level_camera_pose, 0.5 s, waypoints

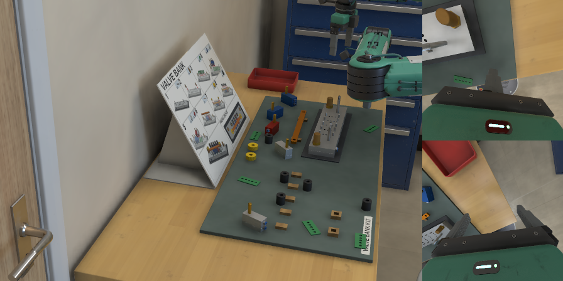R 451 686 2039, 0 100 0, 57 0 82, 110. L 501 787 1799, 0 100 0, 62 0 78, 0. Base. Camera 837, 1 46 89, 100 -2 0
R613671760500600500557500582110 L625697700500600500562500578000 B500500500

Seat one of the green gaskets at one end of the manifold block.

L624697675501600500569500573068
